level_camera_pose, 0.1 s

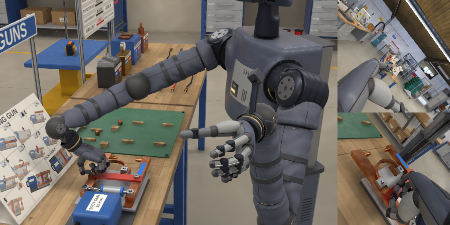R -258 817 1309, 0 100 -1, 97 1 23, 9, tips 18 30 106, 18 64 108, 7 43 74, -10 40 66, -21 39 59. L 52 371 689, -92 -3 -40, -40 11 91, 96, tips 15 12 123, 21 -106 124, 4 -106 125, -13 -107 122, -28 -104 102. Base. Camera 872, 0 41 91, 100 1 0
R435704577500600499597501523009t500500500i500500500m500500500r500500500l500500500 L513593422408497460460511591096t500500500i500500500m500500500r500500500l500500500 B500500500

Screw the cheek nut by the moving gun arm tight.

R436704578500600500596500529006t500501500i500496500l500500499 L513593423408496460460511591096
